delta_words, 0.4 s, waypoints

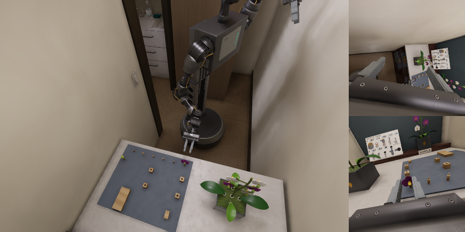R 25 1004 468, -29 14 -95, -96 -1 29, 27. L 530 364 801, 17 77 -62, -58 -43 -69, 110. Base. Camera 1096, -5 80 60, 100 6 0

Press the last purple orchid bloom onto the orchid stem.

R left 7 down 21 near 13 tipaway 0 L right 0 tipaway 0 B500500501
